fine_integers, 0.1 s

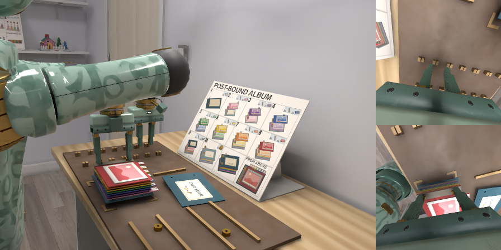R 395 57 82, -1 -15 -99, 100 -7 0, 74. L 554 194 67, 1 0 -100, -100 3 -1, 28. Camera 111 -741 401, 53 81 -25, 84 -54 5
39536,5745,8217,22194,20743,-1663,7388,55442,19415,6681,-21834,22512,-75,2784

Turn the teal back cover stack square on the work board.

39146,6220,7664,21723,21209,-1638,6401,55448,19379,6678,-21833,22512,-75,2784
